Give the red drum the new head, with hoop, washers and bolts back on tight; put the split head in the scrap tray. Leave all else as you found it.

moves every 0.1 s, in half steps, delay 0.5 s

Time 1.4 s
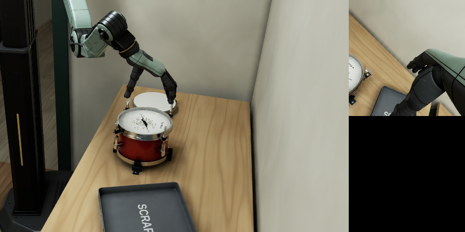C530 R492669576500600500600500507115t519487648i527625649m505626650r484626645e432653638

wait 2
Ri501500500m501500500r500488501
Ri502500500m502500500r500451492
Ri503500500m502500500r502429465
Rm502500500r503438437
Rr503470443
hold
Rr500500491
Ri500499500r500500498
R492506509500504500500t500504501i500494501m500496500
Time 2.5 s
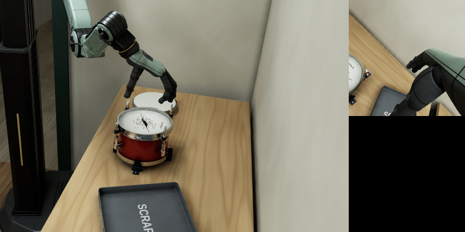C530 R492669576500600500600500507115t519487648i529625649m507626650r483578637e432653638

R478514523500508500500t500507501i500491501m500493500
R464522538500512500500t500510501i500489500m500490500
R452530551500518500500t500510500i500489500m500489500
R443536556500520500500t500511500i500489500m500489500
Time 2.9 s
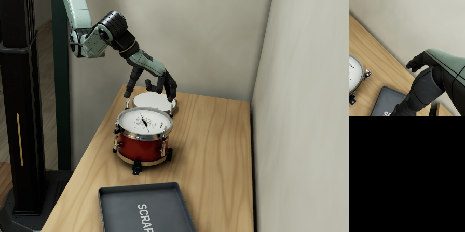C530 R492669576500600500600500507115t519487647i530625649m508626650r486548580e432653638

R441538559501520501500t500511500i501490500m500489500
R441538559501522501500t500511500i501489500m500489500
R442538558501522501500t500511500i500489500m500489500
R441538559501522501500t500511500i500489500m500489500
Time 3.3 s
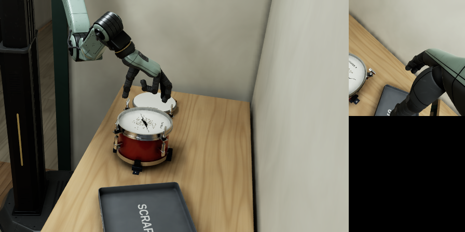C530 R488672581500600500600500501104t520494649i530615650m508619650r486548580e429660643

R441540559501522501500t500510500i500489500m500489500
R445538558501520501500t500510500i500495500m500489500
R449534554501518501500t500509500i500495500m500495500
R457528542501514501500t500502500i500497500m500495500
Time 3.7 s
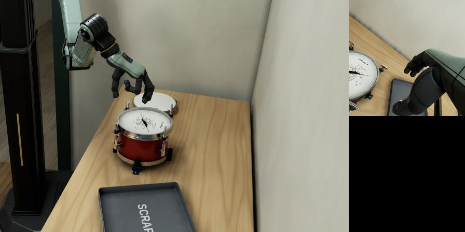C530 R475680593500600499599500485077t520507649i531602650m508605650r486548580e421676657

R468522530501510501500t500503500i500497500m500497500
R482514519501508501500i500498500m500498500
Rt501512498i499494499m500494498r500501497
Rt500502500i500499500m500499500r501500500
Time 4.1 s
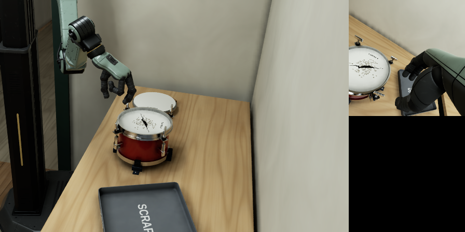C530 R462688606500600499595500469051t520520649i531589650m508591650r486548580e412687673

Ri500501500r500500501
hold
R506508497
R517520488
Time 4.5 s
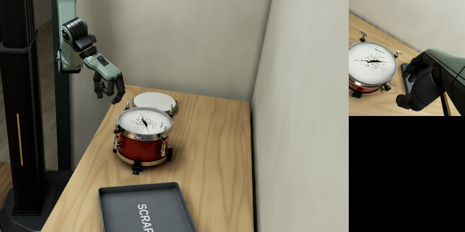C530 R455693614500600500592500460043t520524649i531586650m508587650r486548580e408692684

R528536480
R538546472
R536550474
R529548478
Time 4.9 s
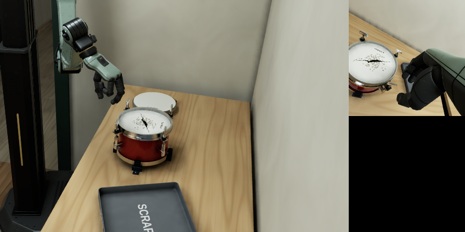C530 R455693614500600500592500460039t520527649i531585650m508585650r487548580e408692684

R518548487499500499500
R511550494
R507546498
R506538500
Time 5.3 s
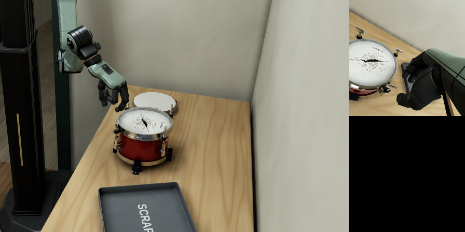C530 R461700610499600500592501460039t520527649i531586650m508585650r486548580e409692684

R508526500
R517510497
R524500495
R528498497
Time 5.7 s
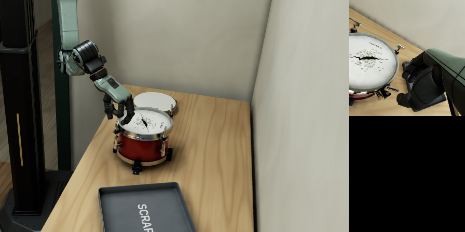C530 R466711606499600500592501460039t520527649i531586650m508585650r486548580e410692686

R531500499
R534500502t502510499
R537500505t504516499
R537500508t507522499
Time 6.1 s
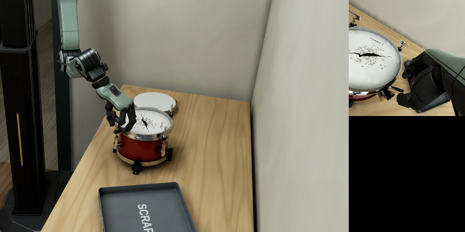C530 R468717606500600500592500460040t520526649i531586650m508585650r486548580e410693687

R533500506500500497500t510530498
R527500506t514536498
Rt516541497
Rt518544495
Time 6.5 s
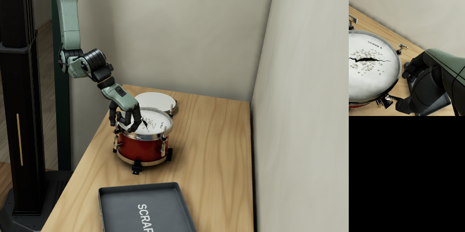C530 R472717605499600500592501460056t514511649i531586650m508585650r486548580e412692686

Rt513527494
R497498500t500495501
R483498495t494482504
R476500491t493479505
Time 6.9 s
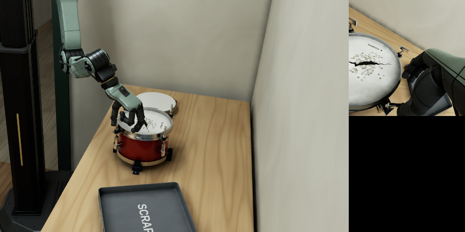C530 R475717606499600500592501460061t509505648i531586650m508585650r486548580e413692686

R487500499t495487502
R505500515t498492501
R506500537
R494500550t501497501
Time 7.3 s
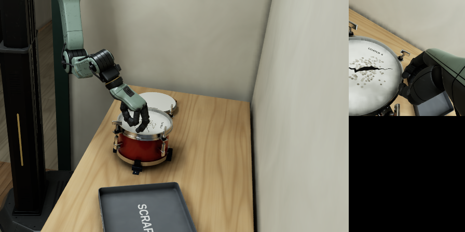C530 R479717607500600500592500461018t527548644i531586650m508585650r486548580e413692686

R473500543t503497501
R451502522t503495501
R449502490t502494501
R461502463
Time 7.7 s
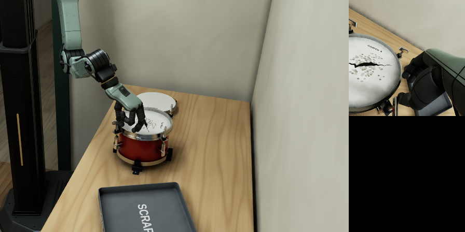C530 R476717607500600500592500460038t518528648i531586650m508585650r486548580e412692686

R489500448
R517498447t497498500
R540498467t497501500
R554498493t496503499
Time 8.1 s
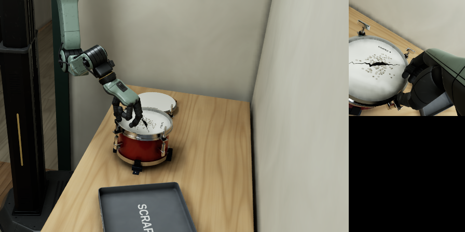C530 R471717615500600500592500460038t520528649i531586650m508585650r486548580e409694694

R546498524t498505499
R529498547t500507499
R501500554t503507500
R471500550t505504500
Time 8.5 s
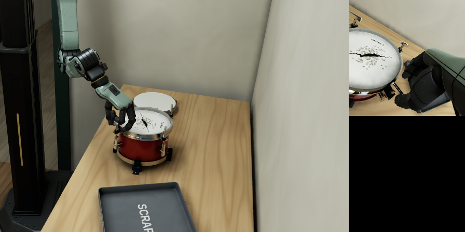C530 R468717605500600500592500460045t522521649i531586650m508585650r486548580e410692687

R451502525t505500501
R443502496t504496501
R458502468t502495501
R482502447t500494500
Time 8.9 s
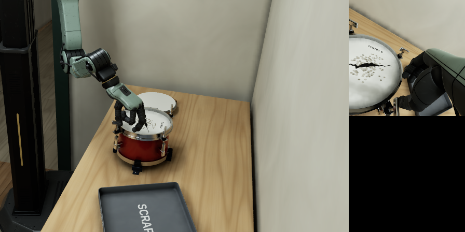C530 R477716608500600500592500460042t514525648i531586650m508585650r486548580e412692687

R513500449t497495500
R539498462t496498500
R551498490t496501500
R550498520t497504500
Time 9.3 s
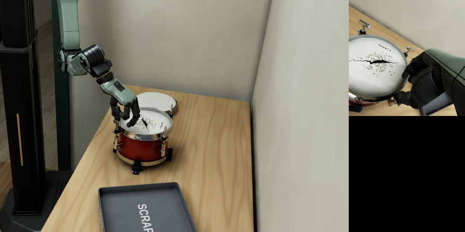C530 R469716614500600500592500460035t522531648i531586650m508585650r486548580e408694693

R531498543t499506499
R506500555t502506499
R476500549t505504500
R451502531t505500501
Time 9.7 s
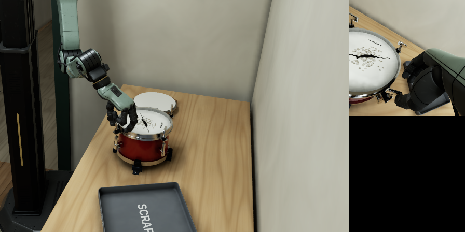C530 R470716604500600500592500460045t521522649i531586650m508585650r486548580e411692685

R446502501t504497501
R454502473t502494501
R480500451t500494501
R509500445t497495500
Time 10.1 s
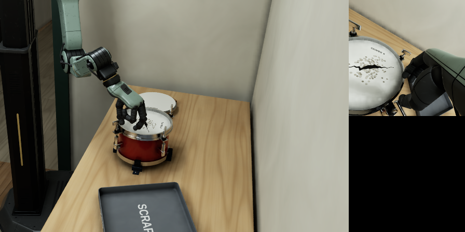C530 R476716611500600500592500460038t515529648i531586650m508585650r486548580e412693689

R533500460t496497500
R551498485t496501499
R550498517t497504500
R536498543t499506500
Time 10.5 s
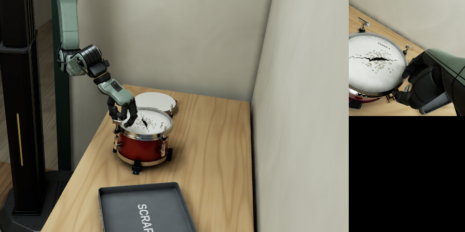C530 R467716612500600500592500460036t523530648i531586650m508585650r486548580e408694692

R507500554t501506500
R480500553t504504500
R455502532t505501500
R442502506t504497500
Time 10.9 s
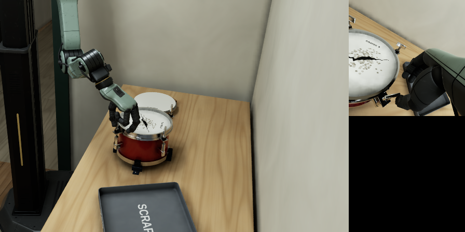C530 R472716604500600501592500460045t519521649i531586650m508585650r486548580e412691684

R453502474t503495500
R473502453t500494501
R504500449t498495501
R532498455t496497500
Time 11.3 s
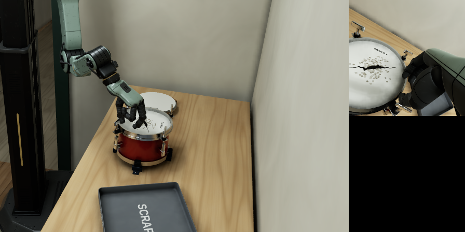C530 R475716613500600500592500460036t516530648i531586650m508585650r486548580e411693691

R548498482t496501500
R553498512t497503499
R535500539t499502500
R510500554t500502500
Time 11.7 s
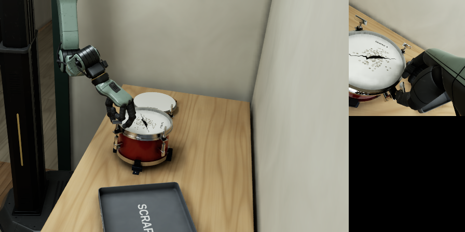C530 R466716609500600500592500460039t524527648i531586650m508585650r486548580e408693690

R481498549
R458498532
R449500504
R454502476
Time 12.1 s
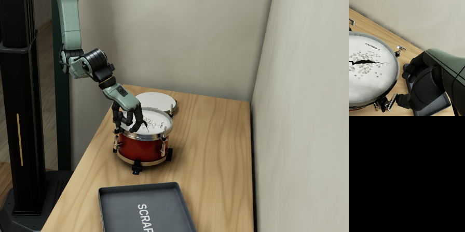C530 R475716605500600501592500460042t519525649i531586650m508585650r486548580e413691685

R476500455
R502500446
R529500458
R546498478
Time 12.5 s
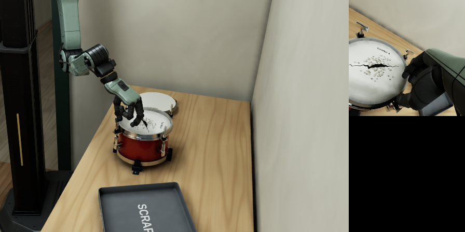C530 R472715614500600499592500460040t519527649i531586650m508585650r486548580e409694693

R537478494
R516456501
R501462501
hold
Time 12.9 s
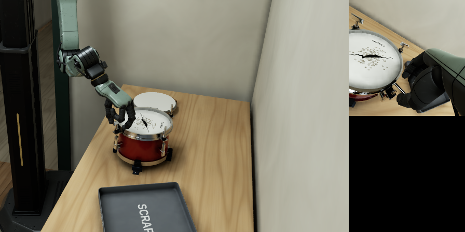C530 R467716606500600500592500460040t519527649i531586650m508585650r486548580e409693687

hold
hold
R520500500
R540500496
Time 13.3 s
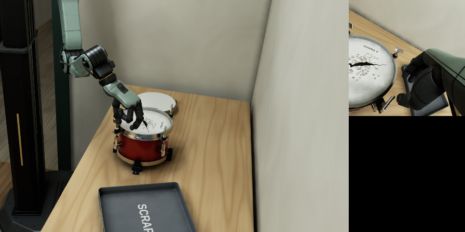C530 R474711604500600500592500460040t519526649i531586650m508585650r486548580e413690682

R558500494
R572500494
R582498492
R588498492
